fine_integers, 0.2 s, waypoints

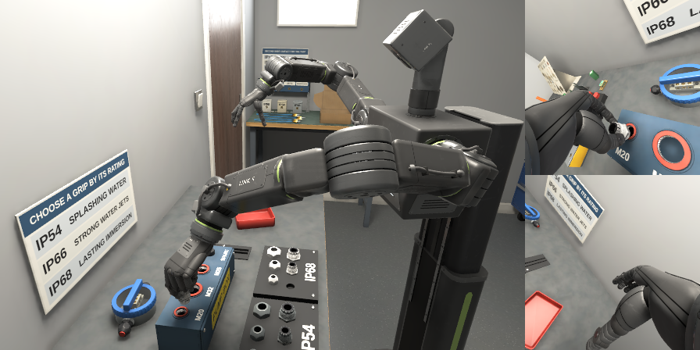R 447 -352 314, 0 0 -100, 100 0 0, 81, tips 13 -10 103, 18 89 104, 3 90 105, -11 90 102, -24 88 86. L 617 223 118, -1 0 -100, -77 -64 1, 6, tips 13 -27 104, 14 -54 105, 6 -38 53, -9 -35 47, -18 -35 43. Base. Camera 522 782 590, -10 -92 -38, -99 10 1
44705,-35215,31447,-22198,-22198,4,8060,1254,-1035,10329,1775,8898,10427,331,8962,10528,-1055,8990,10218,-2367,8784,8576,61699,22308,11829,28390,-13354,-90,624,1269,-2705,10439,1350,-5418,10511,556,-3760,5253,-871,-3511,4717,-1819,-3472,4312,0,0,0

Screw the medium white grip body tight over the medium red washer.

44679,-35214,31459,-22185,-22187,20,8060,1252,-1034,10329,1776,8898,10428,330,8961,10529,-1055,8989,10218,-2368,8783,8577,62798,22847,11130,28858,-12421,-53,0,1372,-3838,10116,1479,-4364,10198,555,-3710,5319,-841,-3485,4733,-1784,-3473,4301,9,-7,-3
